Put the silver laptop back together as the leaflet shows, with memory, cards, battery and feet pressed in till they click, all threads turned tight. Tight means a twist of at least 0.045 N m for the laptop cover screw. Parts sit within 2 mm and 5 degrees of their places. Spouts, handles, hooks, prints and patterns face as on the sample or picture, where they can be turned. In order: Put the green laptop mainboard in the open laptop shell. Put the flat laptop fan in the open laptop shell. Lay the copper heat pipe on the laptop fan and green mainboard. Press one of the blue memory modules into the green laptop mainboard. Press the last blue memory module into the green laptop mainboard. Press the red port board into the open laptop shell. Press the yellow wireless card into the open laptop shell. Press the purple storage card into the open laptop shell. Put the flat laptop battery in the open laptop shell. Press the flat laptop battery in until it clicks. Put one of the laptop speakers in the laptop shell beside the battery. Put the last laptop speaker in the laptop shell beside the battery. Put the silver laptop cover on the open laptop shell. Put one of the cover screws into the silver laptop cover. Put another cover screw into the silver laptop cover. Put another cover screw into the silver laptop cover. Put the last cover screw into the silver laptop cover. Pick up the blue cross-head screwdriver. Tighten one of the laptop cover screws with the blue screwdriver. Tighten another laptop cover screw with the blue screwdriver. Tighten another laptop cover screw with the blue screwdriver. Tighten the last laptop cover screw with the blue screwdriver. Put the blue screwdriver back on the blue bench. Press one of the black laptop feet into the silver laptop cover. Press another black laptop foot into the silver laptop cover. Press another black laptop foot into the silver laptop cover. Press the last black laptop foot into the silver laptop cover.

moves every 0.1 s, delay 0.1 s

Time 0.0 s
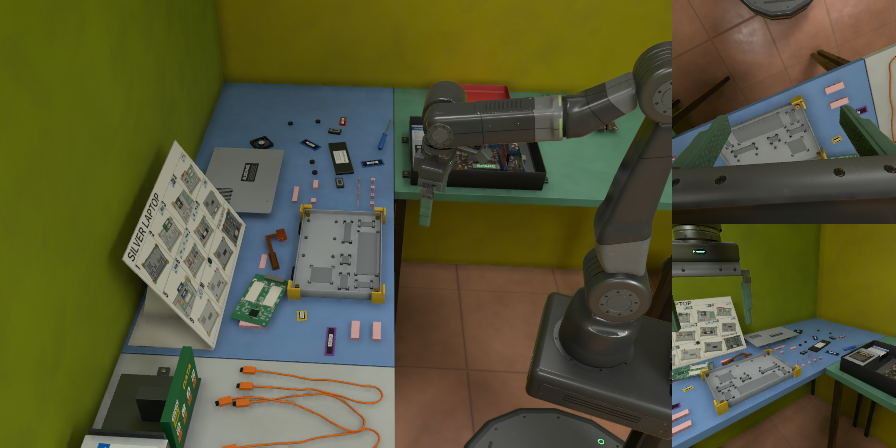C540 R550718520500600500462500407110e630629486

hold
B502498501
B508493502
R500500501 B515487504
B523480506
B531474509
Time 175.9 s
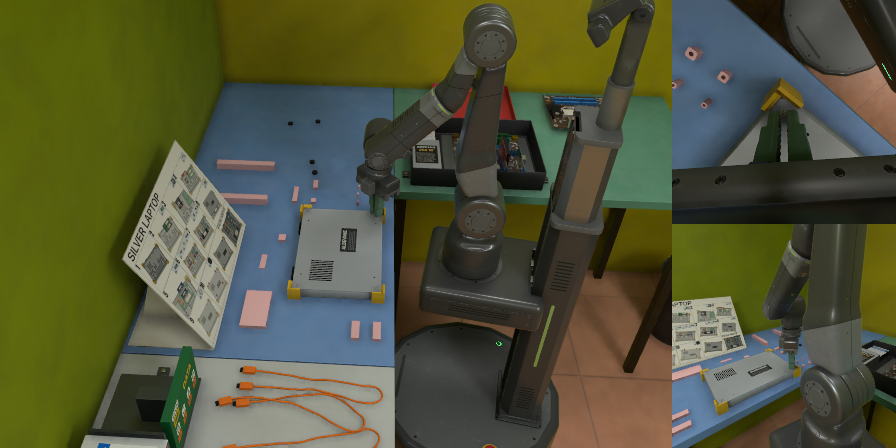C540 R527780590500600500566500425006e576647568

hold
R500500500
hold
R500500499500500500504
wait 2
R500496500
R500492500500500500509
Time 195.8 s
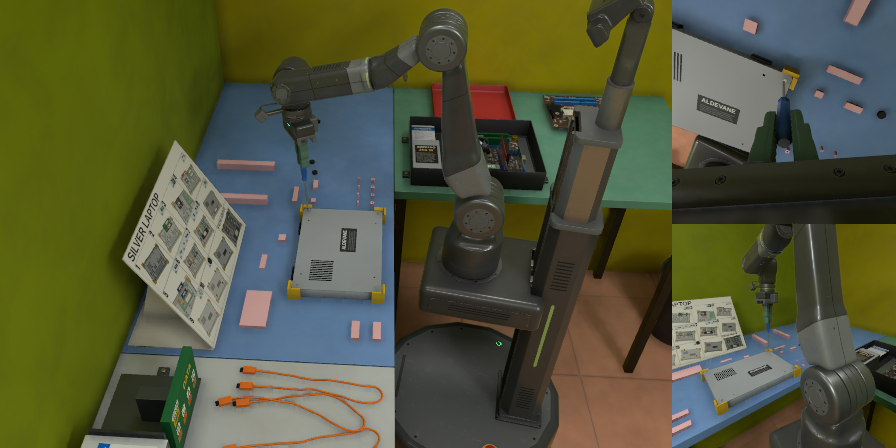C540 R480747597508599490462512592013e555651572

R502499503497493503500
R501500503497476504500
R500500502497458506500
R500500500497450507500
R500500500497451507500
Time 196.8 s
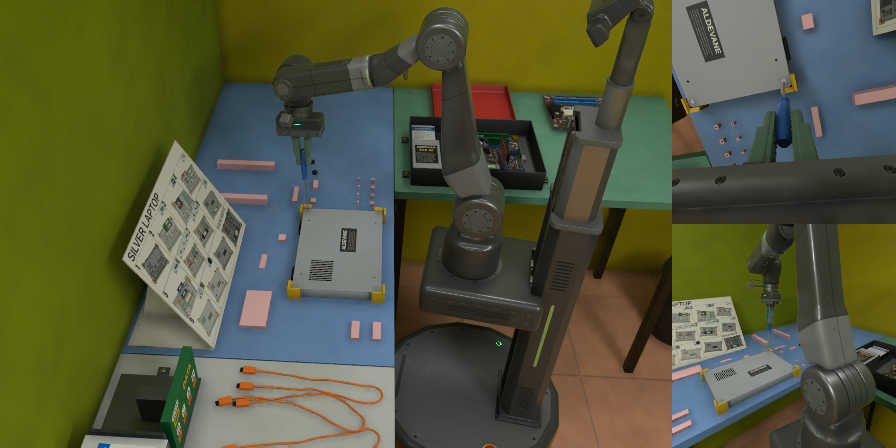C540 R480747599506599486402508517013e555651573

R500499500499481503500
R500500500498469504500
R500500499498458506500
R500499499498463505500
R500499499499475504500
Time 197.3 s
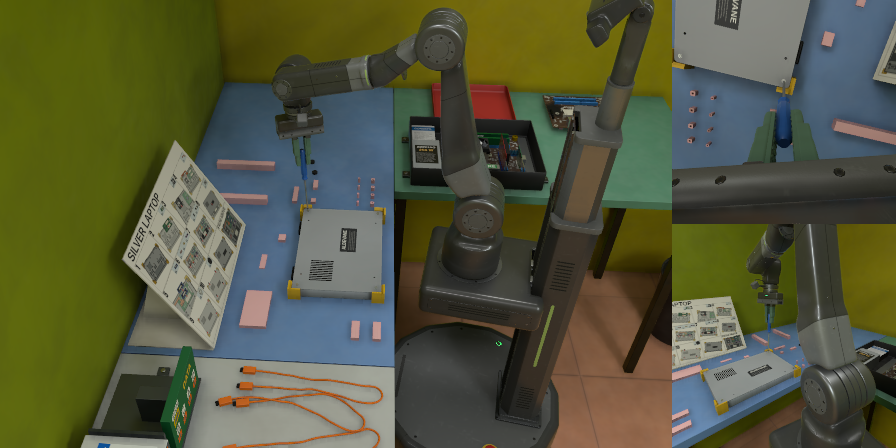C540 R480747599506599486406501467013e554652573

R500500500499482503500
R501499500499483502500
R501499499499483502500
R500499499499481503500
R500499499498469504500
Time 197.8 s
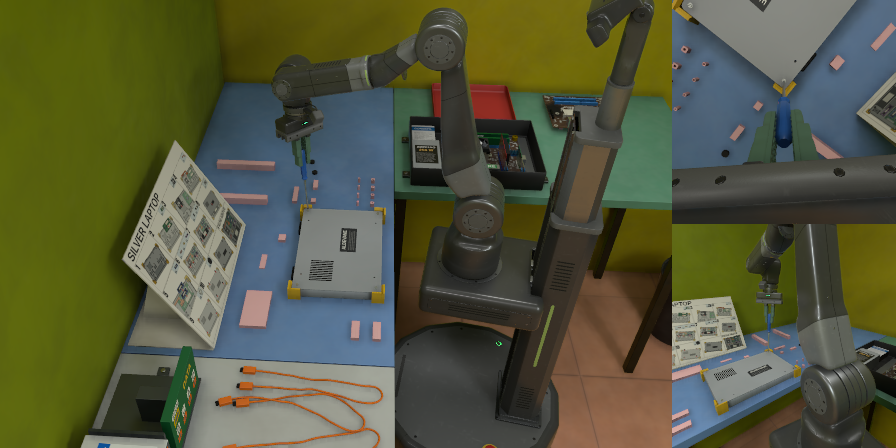C540 R480747599506599487426496433013e554652573

R500499499497458506500
R500500499498463505500
R501500499499475504500
R501499499499482502500
R501499499499483502500
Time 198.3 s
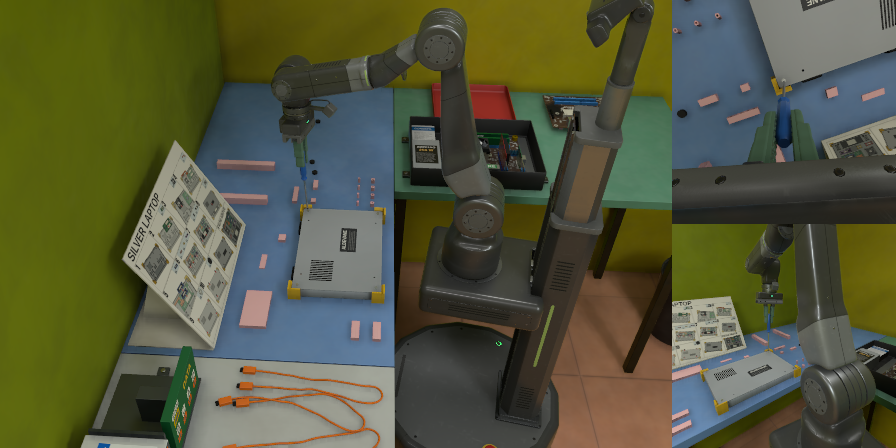C540 R479747598506599487475489404013e554652573

R500499499499483502500
R501499499499481503500
R501499499498469505500
R501499499497458506500
R501500499498464505500
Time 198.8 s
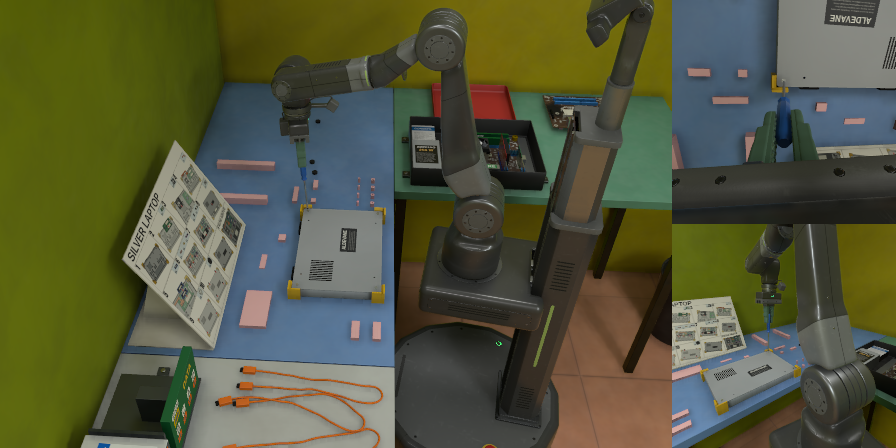C540 R479747598506599487515486402013e554652573

R501500499499475503500
R502499499499481503500
R501499499499483503500
R501499500499483502500
R501499499499481502500
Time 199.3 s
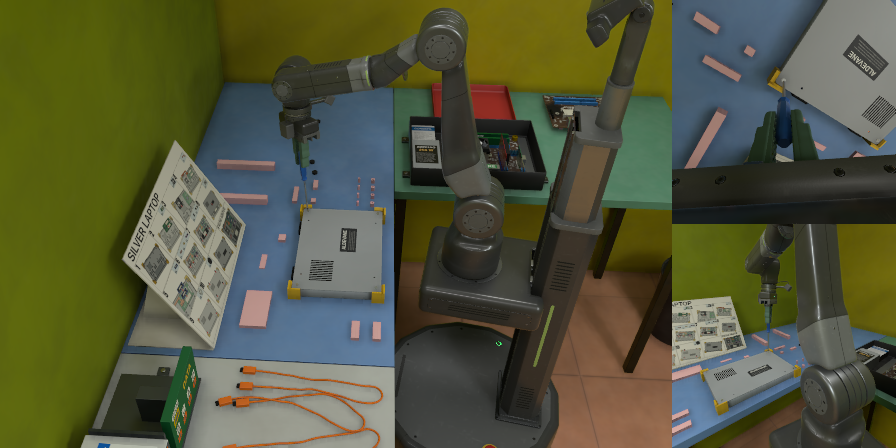C540 R479747598505599487561486422013e555651573

R502499499498469504500
R503499499497456506500
R503500499497449507500
R502500499497448508500
R503499500497448508500
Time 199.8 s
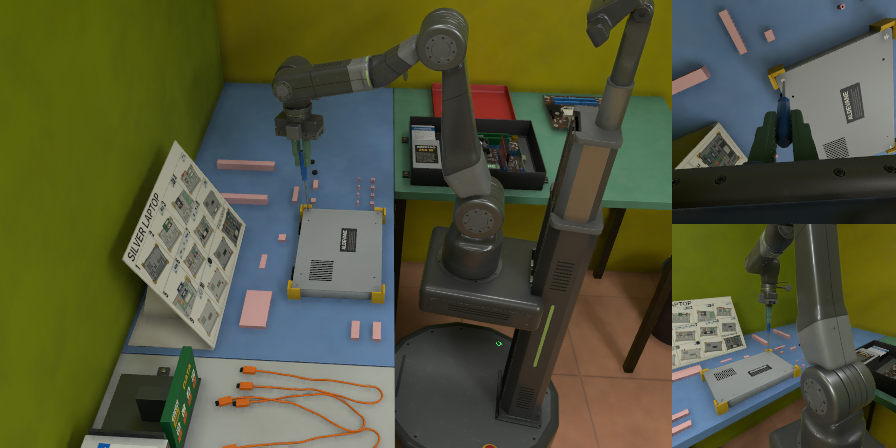C540 R480747597506599487596491475013e555651573

R504499500497452507500
R503499500498469504500
hold
hold
hold
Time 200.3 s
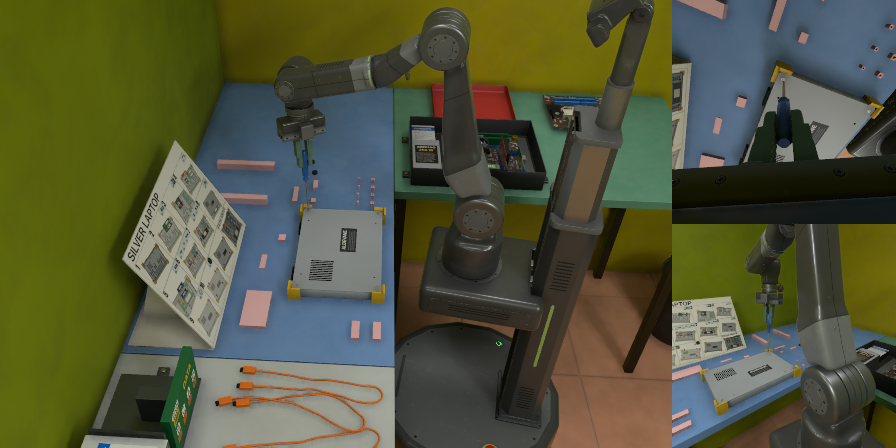C540 R481747597506599486592500540013e556651573

R501501500
R500503500
R498502499
R496501498
R498501500
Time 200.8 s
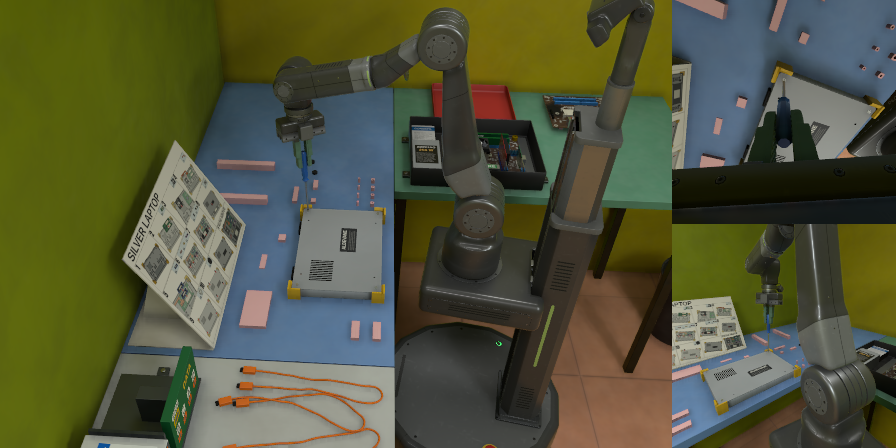C540 R480747597507599486592499539013e555651573

R500501503
R502501505
R503500504
R502500501502503500500
R500500498503506499500
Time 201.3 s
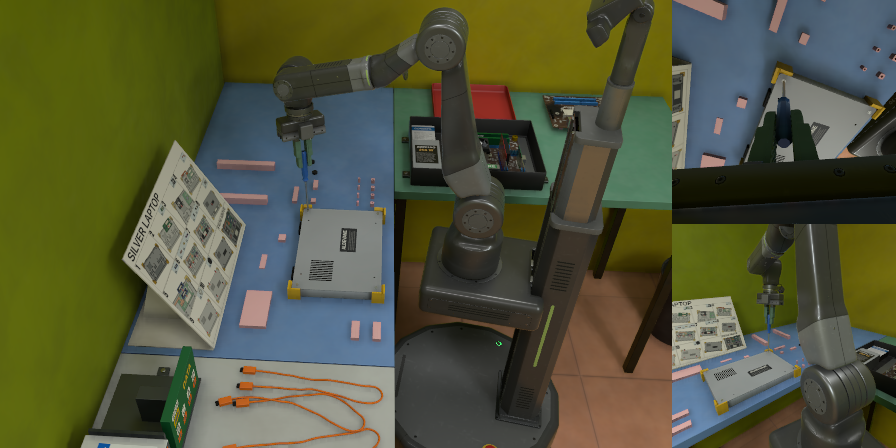C540 R481748598506599485592501539013e555652573

R500500497502505499500
hold
hold
R500500500501518498500
R500500500502537495500
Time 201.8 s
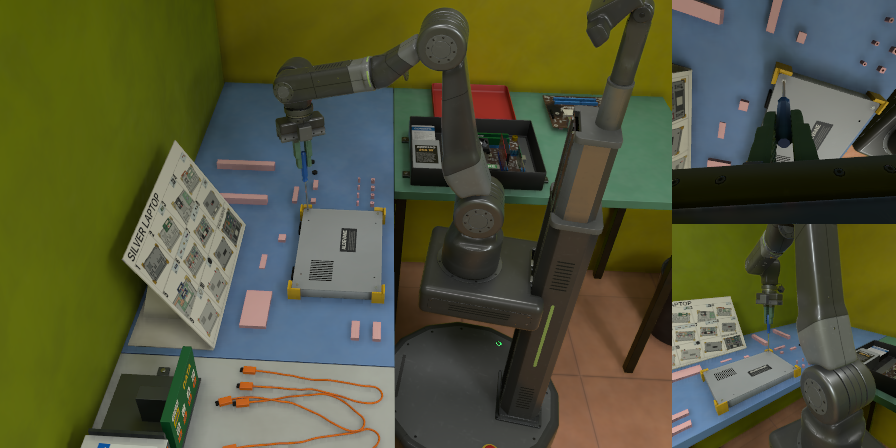C540 R480748597506599486595498531013e555651573

R499500500503548494500
R499500500504552493500
R499501500504553493500
R499501501503554493500
R500501501503554493500
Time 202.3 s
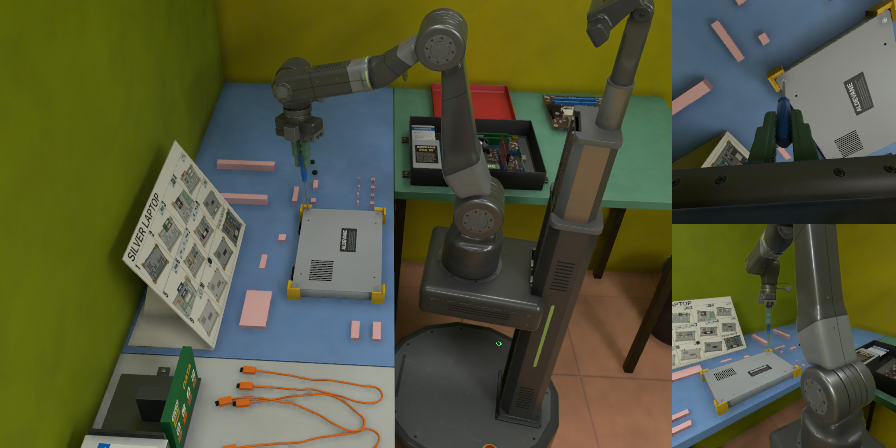C540 R480748597506599487582487444013e554652573

R500501501503554493500
R500501501504553493500
R500501501504554493500
R500501501503554493500
R501501502503554493500
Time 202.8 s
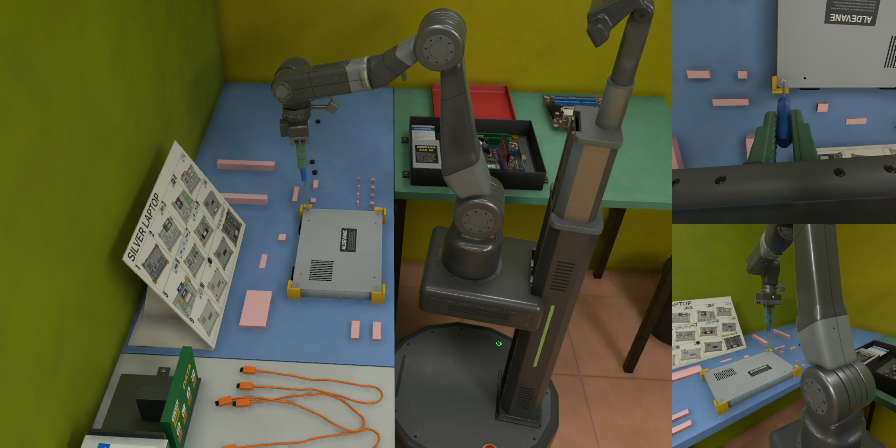C540 R479748598506599487495487401013e554652573

R501501501503554493500
R501500501504553493500
R502500500504553493500
R502500501504554493500
R502500501503554493500
